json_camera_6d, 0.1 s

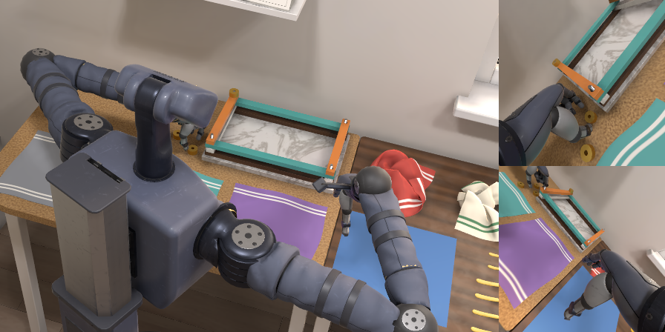R 212 104 1679, -8 72 69, -4 -69 72, 96, tips 15 -12 123, 21 106 124, 4 106 125, -13 107 122, -28 104 102. L -154 -67 1979, -8 72 69, -60 52 -61, 22, tips 15 -21 124, 16 -73 125, 6 -44 74, -10 -40 66, -21 -39 60. Base. Camera 2144, 8 -72 -69
{"right": {"position": [0.212, 0.104, 1.679], "rotation": [-0.996, -0.029, -0.085, -0.042, -0.691, 0.722], "gripper": 0.096, "thumb": [0.015, -0.012, 0.123], "index": [0.021, 0.106, 0.124], "middle": [0.004, 0.106, 0.125], "ring": [-0.013, 0.107, 0.122], "little": [-0.028, 0.104, 0.102]}, "left": {"position": [-0.154, -0.067, 1.979], "rotation": [0.797, 0.461, -0.391, -0.599, 0.520, -0.609], "gripper": 0.022, "thumb": [0.015, -0.021, 0.124], "index": [0.016, -0.073, 0.125], "middle": [0.006, -0.044, 0.074], "ring": [-0.010, -0.040, 0.066], "little": [-0.021, -0.039, 0.060]}, "base": [0.000, 0.000, 0.000]}

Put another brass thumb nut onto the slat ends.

{"right": {"position": [0.212, 0.104, 1.679], "rotation": [-0.996, -0.029, -0.086, -0.042, -0.691, 0.722], "gripper": 0.096, "thumb": [0.015, -0.012, 0.123], "index": [0.021, 0.106, 0.124], "middle": [0.004, 0.106, 0.125], "ring": [-0.013, 0.107, 0.122], "little": [-0.028, 0.104, 0.102]}, "left": {"position": [-0.154, -0.064, 1.982], "rotation": [0.798, 0.460, -0.390, -0.598, 0.521, -0.609], "gripper": 0.023, "thumb": [0.015, -0.020, 0.124], "index": [0.016, -0.073, 0.125], "middle": [0.006, -0.044, 0.074], "ring": [-0.010, -0.040, 0.066], "little": [-0.021, -0.040, 0.059]}, "base": [0.000, 0.000, 0.000]}
